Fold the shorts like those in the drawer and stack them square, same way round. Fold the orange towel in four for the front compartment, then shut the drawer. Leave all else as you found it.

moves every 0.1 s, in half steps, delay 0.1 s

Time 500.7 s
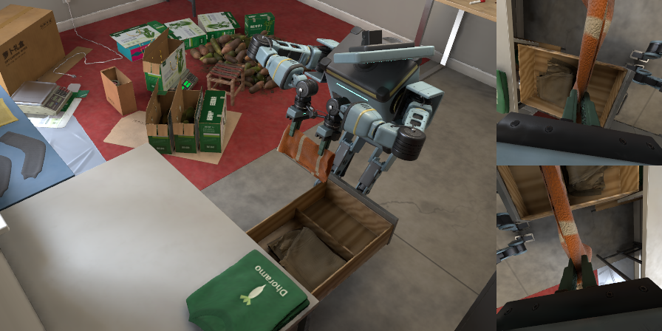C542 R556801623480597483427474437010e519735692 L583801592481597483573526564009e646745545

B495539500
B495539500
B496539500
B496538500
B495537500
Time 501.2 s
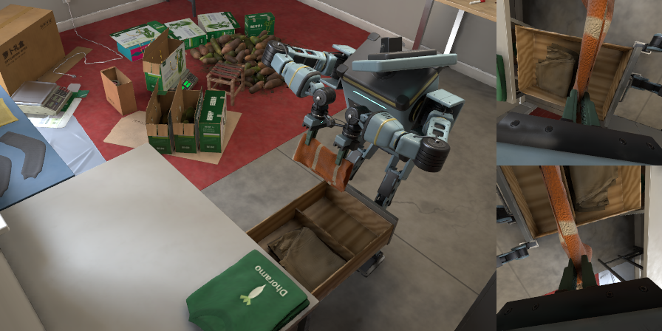C542 R572801609480597483427474437010e535735678 L599801578481597483573526564009e662745531

B495536500
B496534500
B496532499
B497529499
B497527500
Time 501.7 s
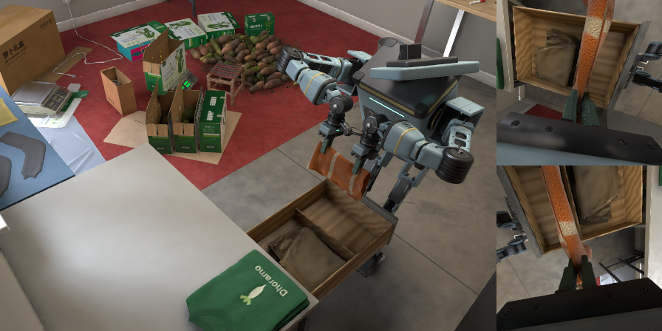C542 R586801597480597483427474437010e549735666 L613801565480597483573526564009e676745519

B497524501
B497521500
B498517500
B498514500
B499511500
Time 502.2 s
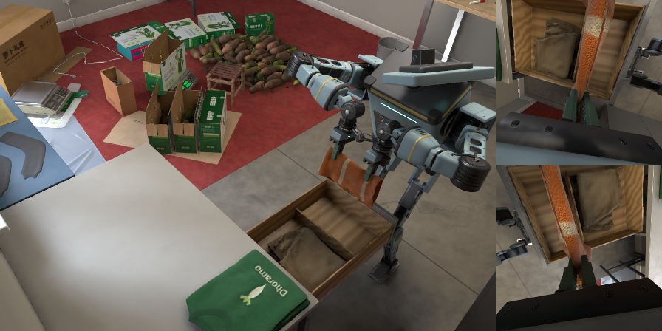C542 R595801588480597483427474437010e559735657 L622801557480597483573526564009e685745510

B499507500
hold
hold
hold
hold
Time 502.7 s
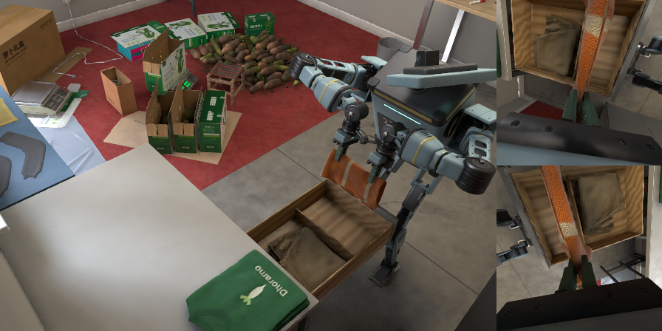C542 R598801586480597483427474437010e561735655 L625801555480597483573526564009e687745508

hold
hold
hold
hold
L500500500
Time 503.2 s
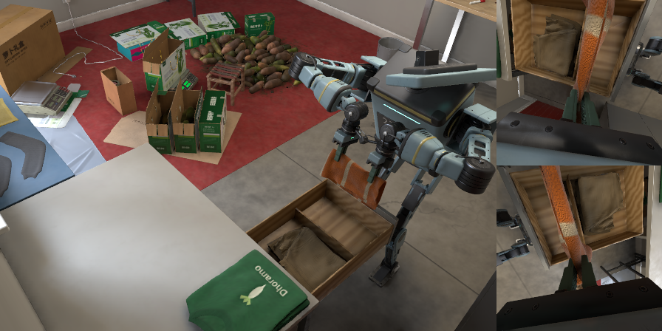C542 R598801586480597483427474437010e561735655 L625801555481597483573526564009e687745508

hold
hold
hold
hold
hold
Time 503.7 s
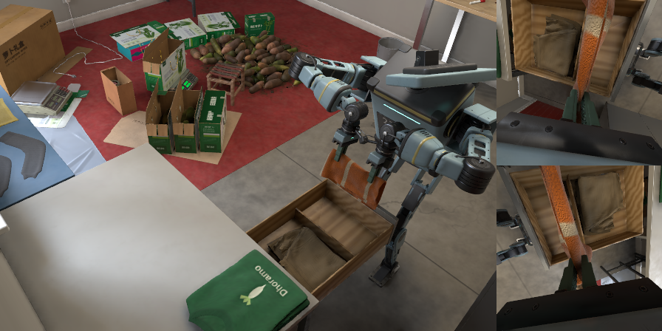C542 R598801586480597483427474437010e561735655 L625801555481597483573526564009e687745508

hold
hold
hold
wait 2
R498506500 L498506498
R496512497 L496512497
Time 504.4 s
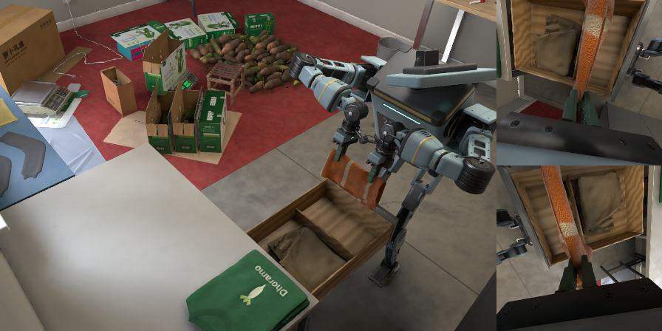C542 R598801586480597483427474437010e561735655 L625801555481597483573526564009e687745508

R493520495 L494520497
R493524495 L492524497
R491528494 L491528494
R489532494498500502500 L489532492500500502500
R487538494 L489538492
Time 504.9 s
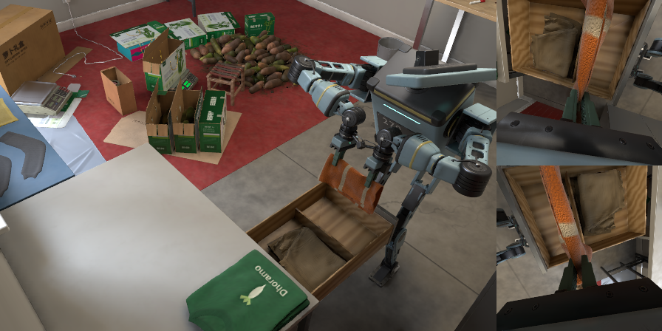C542 R596807585480597483427474437010e560738654 L623808554481597483573526563009e686748508

R487544492500498502500 L487542492498498502500
R485546490 L485546492498498502500
R485548492e497524493 L485548492
R483550491498500502500e499522492 L485550492500500502500
R485550492 L485550492
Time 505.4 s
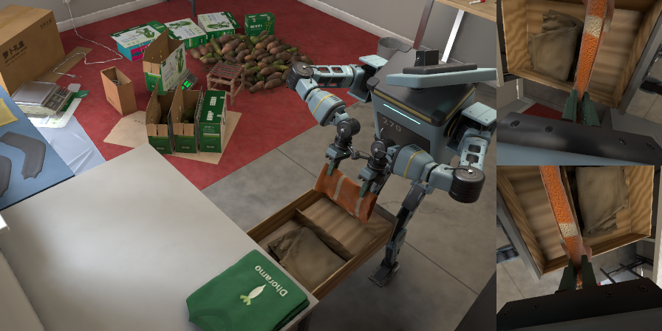C542 R592820583479596482428473437010e559745653 L619820551480596482572528563009e684755508

R485550492 L485550492500498502500
R485548490498498502500 L485548492e491522503
R487550492 L487548492
R489550492 L489548494498500502500
R491548492500500502500 L491548494
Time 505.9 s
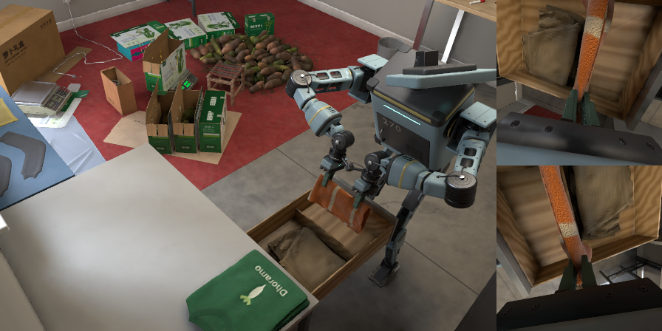C542 R588833580479596481428471437010e558753651 L616833549479596481572529563009e682762509

R491548492e504524486 L491550494
R493548495498500502500e504524490 L491548492500498502500
R493548495e503526492 L493548495
R495546495 L495546495500500502500
R493540495 L494542497
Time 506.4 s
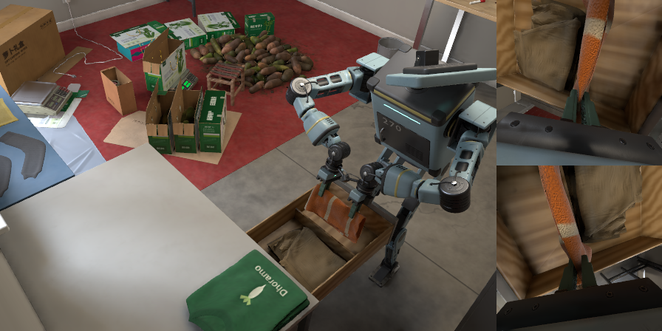C542 R586846579478595480428470437010e559761648 L614846548478595480572530563009e680769510

R495538495 L495536495
R495534495 L494532497
R496528497 L496528497500498502500
R498522498498498502500 L496524497
R498520498 L498520498
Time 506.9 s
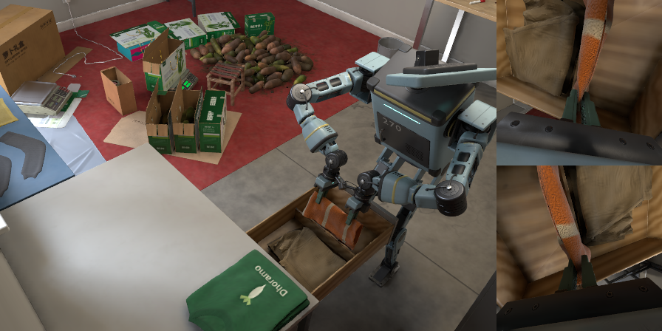C542 R585855578478595480428470437010e560767647 L612855547477595480571531563009e680775512

R498516498500500502500 L498514498
R498508500 L498506500
hold
L500500500
hold
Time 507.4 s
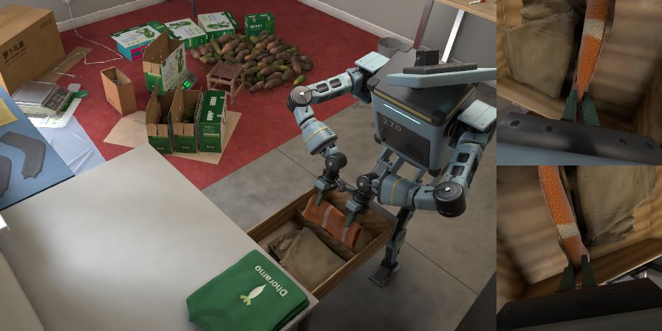C542 R585858578477595480429469437010e560769646 L612858546477595480571531563009e679777512

hold
hold
hold
hold
hold
hold
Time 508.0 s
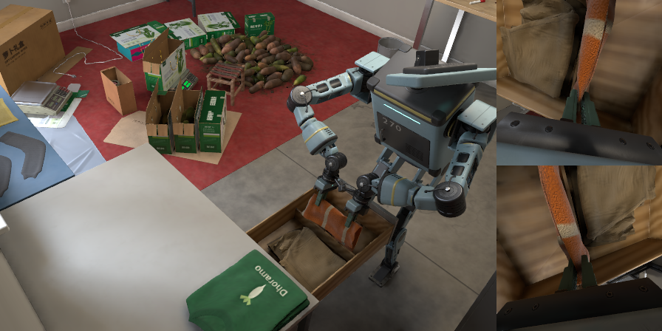C542 R585858578477595480429469437010e560769646 L612858546477595480571531563009e679777512

hold
hold
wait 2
R500504500 L500504500
R500508498 L500508500
R500510500 L500510500
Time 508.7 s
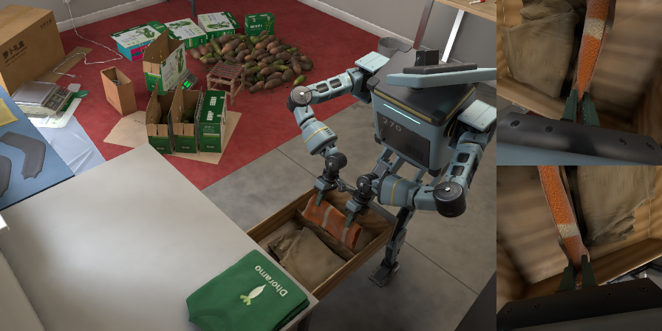C542 R585859578477595480429469437010e560770646 L612859546477595480571531563009e679778512

R500512500 L500512500
R503514505500500500500 L503514505
R507516507500500498500 L507516507502500498500
R513516510503500496500 L512516512
R516518515505500497500e503506496 L518518515503500496500
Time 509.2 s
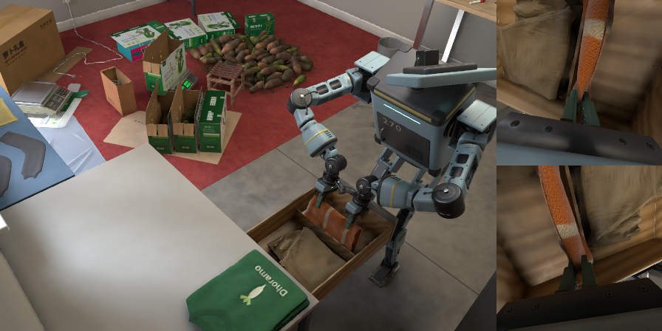C542 R586862579478595480428470437010e561772646 L613862547478596480572530563009e679780513

R521520518505498497500e503506496 L521520518505500495500
R521522518505498495500e502510498 L521522518505500495500
R523524520507500493500 L523524518505498493500
R523524520508500491500 L523524520508498491500e497508504
R523526520508500491500 L521526520509500491500
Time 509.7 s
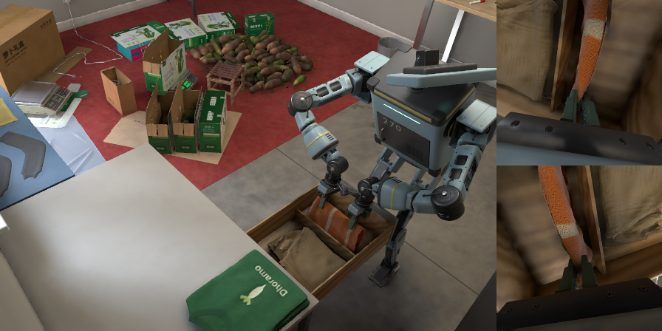C542 R591868583483597485427477436010e561775645 L619868552483597484573523564009e680783513

R521526520508500489500 L521526520509500491500
R521526520510500489500 L521528520510500489500
R520526517512500488500 L520526517510500487500
R518528515512500486500 L520528517512500486500
R518528515512498486500 L518528517514500486500
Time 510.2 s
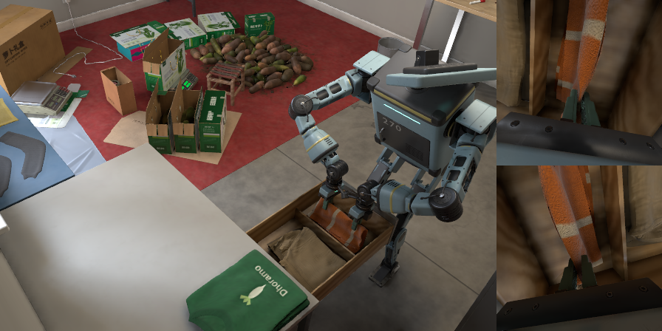C542 R597875588492599494425490434010e562779645 L624875557492599493575511566009e680787515

R518528515512498486500 L516528517515500484500
R516528513513500484500 L516526515513500484500
R514526512513500484500 L514524512512500486500
R510524512512500486500e507512493 L513524510512500488500
R511520510510500487500 L509520509512500488500
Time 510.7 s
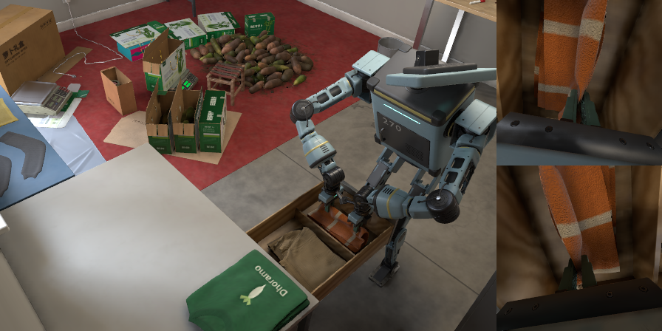C542 R601883592506600505425508434010e564785645 L629883561505600505575493566009e679792517

R509518506510500489500 L507516507510500489500
R507514505508500491500 L507514507508500491500
R505512505507500493500 L505512505508500491500
R503510505505500493500 L505510505507500493500
R502508502505500495500 L506510503505500495500
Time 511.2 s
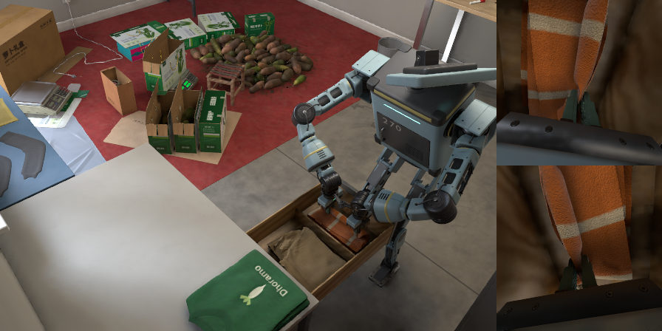C542 R603887594514598512426519435010e566788643 L630886562514598512574482565009e679795519

R502506502
hold
R500502500 L500502500
hold
R500502500500500500521 L500502500500500498522
L502502500
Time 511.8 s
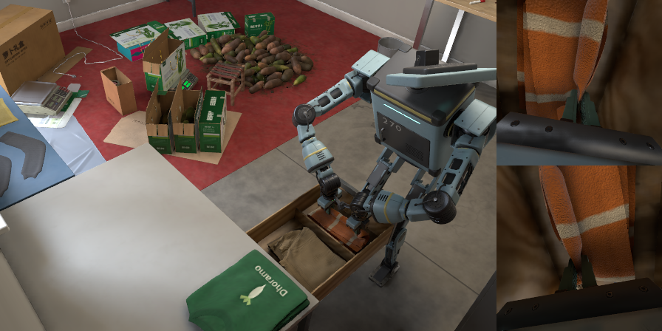C542 R604888594516598514427521435010e567789643 L631887563515598513574480565009e679796520

R500500500 L502500500
R500498500502500498500 L500498500502500498500e496494497
R500498500 L500498500
hold
R502498500500500498500 L502498500
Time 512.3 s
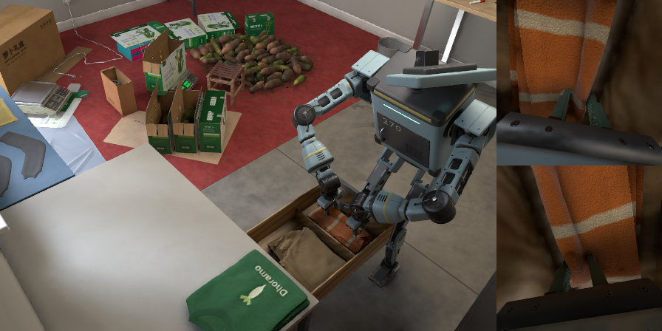C542 R604887594516598515427522435031e567789643 L631887563516598514573478564031e678795520

hold
R500500502
hold
hold
R502500500 L500500500502500498500
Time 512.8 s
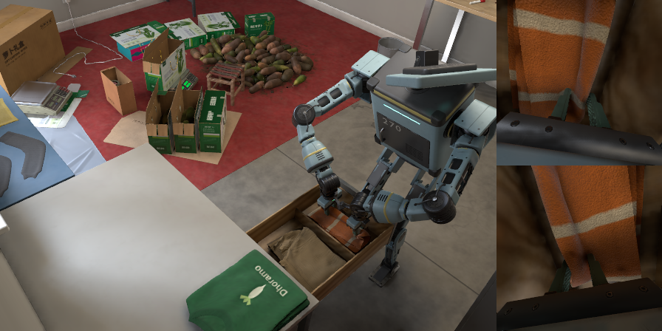C542 R604887594517597515427522435031e566789643 L631887563516598514573478564031e678795519

R502498502502500498500 L502500502503500496500
R504498503505500497500 L504498503503500496500
R504498503505500497500 L503496505503500496500
R506496503503500494500 L503496505505500495500
R505496505503500494500 L505496505505500495500
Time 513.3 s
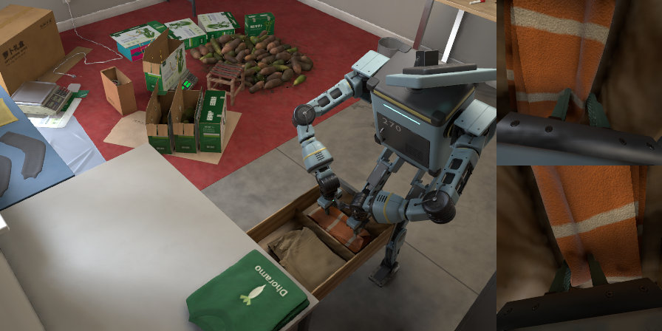C542 R604887595519597517427525436031e567790643 L632887564519597516573475564031e678795520

R505496505505500495500 L505494505505500495500
R505494505507500493500 L505492505505500495500
R507490505507500493500 L505490505507500493500
R507488505505500493500 L507490505507500493500
R507486507505500493500 L507488507507500493500
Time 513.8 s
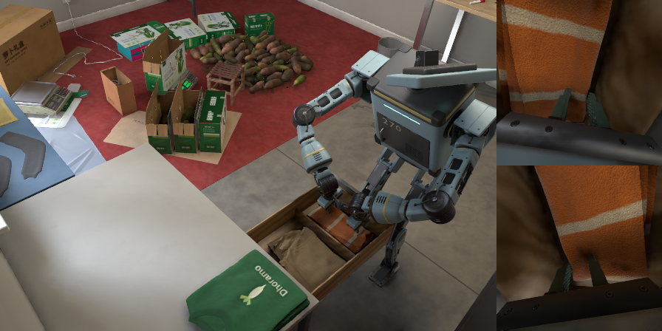C542 R606885596524595521429532437031e567790643 L633885565524595521571468563031e678796520

R505486507507500493500 L507486507505500493500
R503482505505500495500 L505482505505500495500
R502480502503500496500e496486497 L504478503503502496500
R500474498 L500474498
R497470495500500502500 L495470495
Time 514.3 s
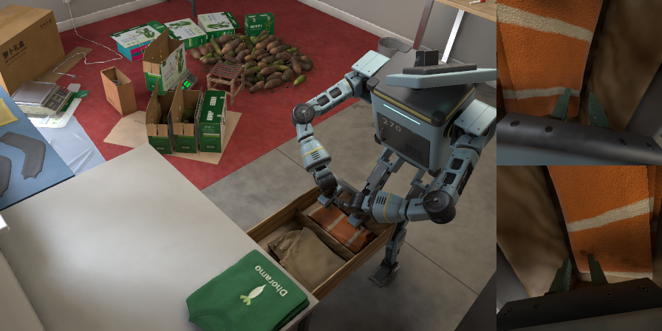C542 R607881597529592525431539439031e566788644 L635881566529592525569461561031e678795519

R493466495497500504500 L493468493497498504500
R491464492495500503500 L491464492495500505500
R491462491495500505500 L491462491495500505500e500470486
R491460492495500507500 L491460491493500507500
R489458492492500509500 L491458491492500509500
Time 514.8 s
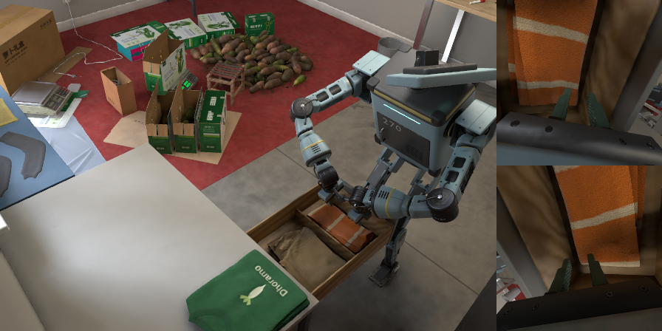C542 R605871596526594523430535438031e563782645 L633871565526594523570465562031e678789516

R489456492490500511500 L491456491490500511500
R491456491490500511500e491460505 L491456491490500511500
R491456491490500511500 L491458491490500511500
R491460492492500511500 L491460492490500511500
R493464495492500511500 L493464493491500509500
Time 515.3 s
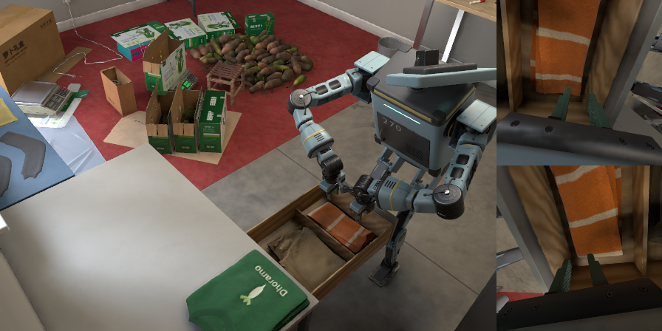C542 R603860593517597515427523436031e561773647 L630860562517597515573477564031e680780513

R493466495492500509500 L493468495492500509500
R495470495493500507500 L493472493493500507500
R495476495495500507500 L495476495495500507500
R495478495495500505500 L497478495495500505500
R497482495495500503500 L497482495495500503500
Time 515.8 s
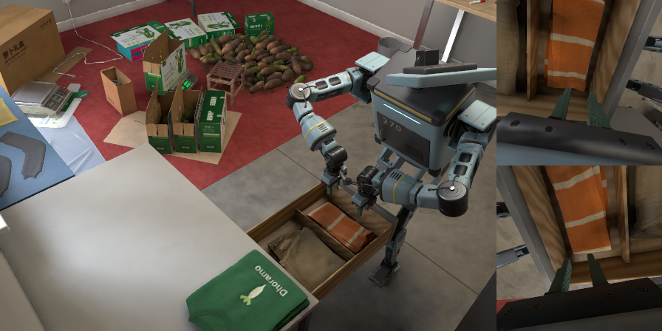C542 R601851592509599508425512435031e559767648 L628851561509599508574488566031e681775511

R496486497497500504500 L496486497497500504500
L498492500
R500498500
hold
hold
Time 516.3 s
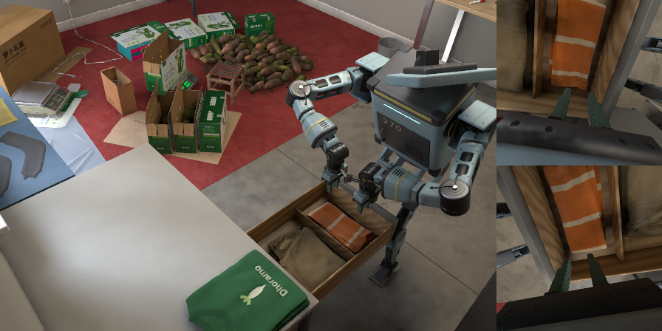C542 R600848591507600506425509434031e559765649 L628848560506600506575491566031e681773510

L501506496498500500469
L503514494498500502500e500498500
L504522490
L504526486498500502500
L507534483497500504500
L507540481497500504500
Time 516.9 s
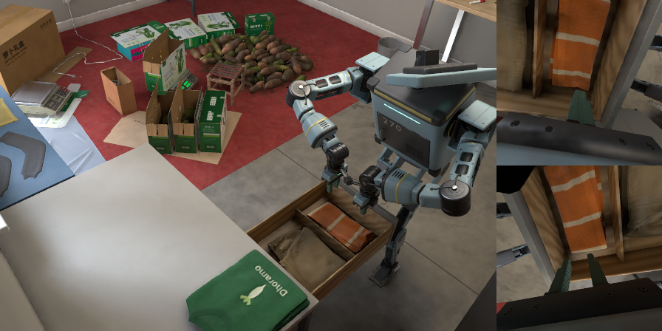C542 R600848591507600506425509434031e559765649 L628852558506600505575493566000e682774510

L509544479497500504500
L507546479495500505500
L507548479
L507548481497500504500
L506546485497500504500
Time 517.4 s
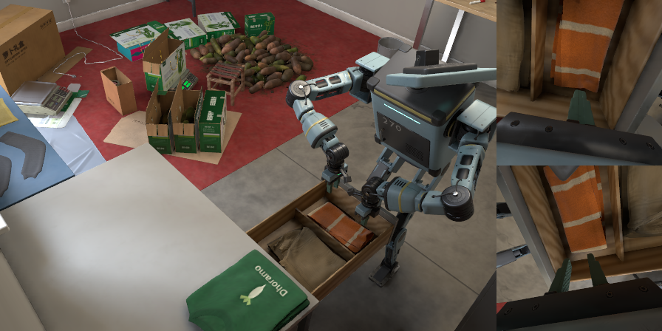C542 R600848591507600506425509434031e559765649 L630864553502600502575497566000e686780509

L504546488497500504500e502518502
Re500494498 L501546492
L499544494
L499542496
L500544498
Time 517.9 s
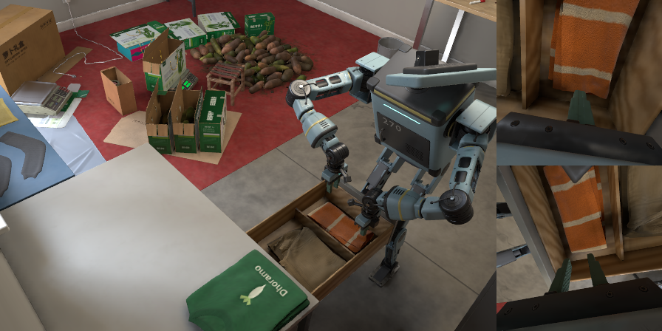C542 R600848591507600506425509434031e559764649 L631876549500600500575500566000e687785511

L498534500
L500528500
L498522500
L498516498
L498508498
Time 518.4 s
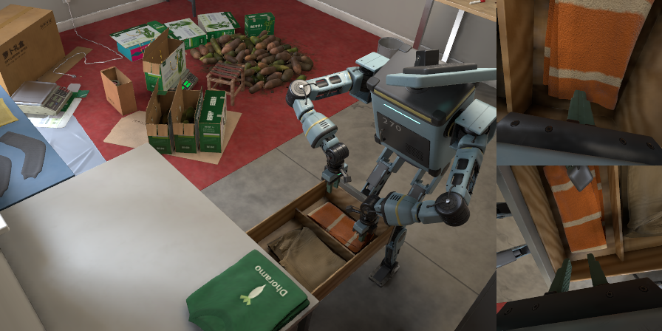C542 R600848591507600506425509434031e559764649 L631885549500600500575500566000e686791513

L497502495
L493502495
L491500492
L491500492
L489500492
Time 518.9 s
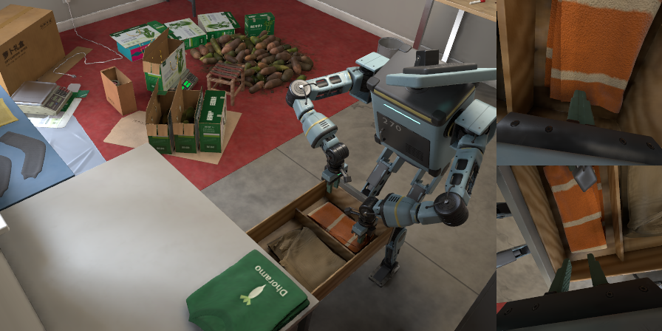C542 R600848591507600506425509434031e559764649 L630887548500600500575500566000e686791514

L489502492
L491502492
L493500495
L494500497
hold
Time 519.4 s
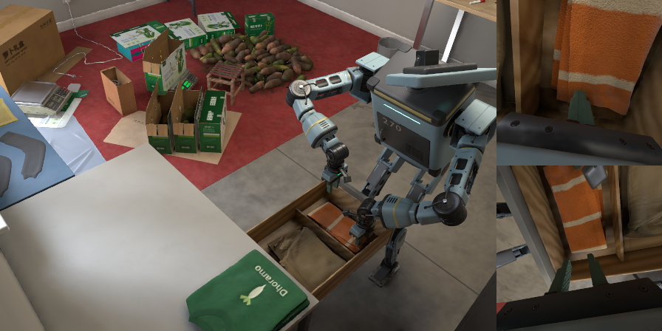C542 R600848591507600506425509434031e559764649 L628887546500600500575500566000e685792514

hold
hold
L500502498
L500504498
L500506500
L500506500
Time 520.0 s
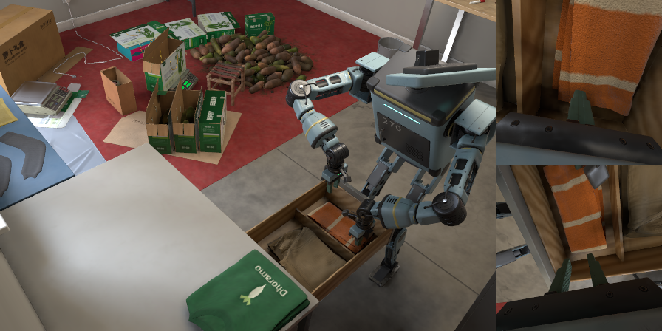C542 R600848591507600506425509434031e559764649 L627887545500600500575500566000e684792514

L500508500
L500508500
L498506498
L495504495
L491502492
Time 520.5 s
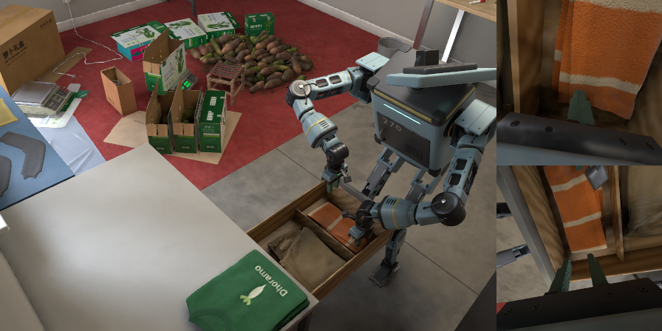C542 R600848591507600506425509434031e559764649 L627889545500600500575500566000e684793515

L491500492
L491500492
L491502492
L491502492
L493502495
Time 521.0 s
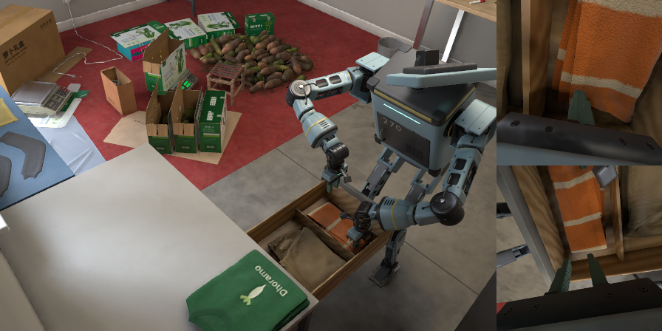C542 R600848591507600506425509434031e559764649 L625889543500600500575500566000e683793515

L495500495
L497500495
hold
L498502500
hold
hold
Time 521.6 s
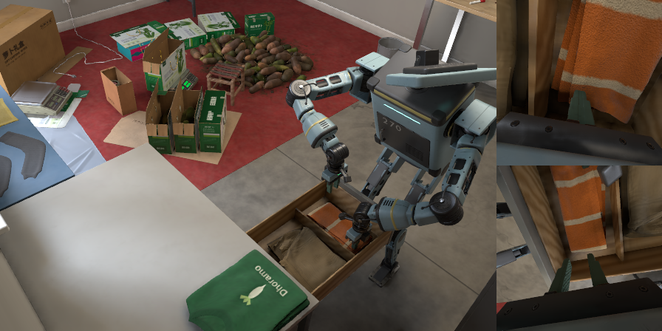C542 R600848591507600506425509434031e559764649 L624889542500600500575500566000e683793516

L500494500
L502488500e499486494
L502480500
L502474502
L502468502
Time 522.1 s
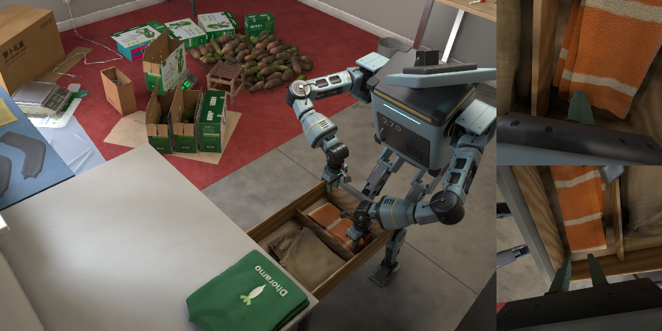C542 R600848591507600506425509434031e559764649 L624886542500600499575500566000e682791515

L506464503
L511464506
L516468513
L523474520
L529480521
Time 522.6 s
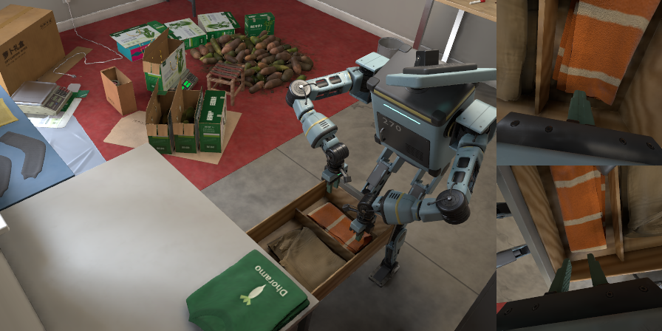C542 R600848591507600506425509434031e559764649 L627877545500600500575500566000e685786512

L529486523
L527494521
L522508516
L515522510
L507532505e495512505
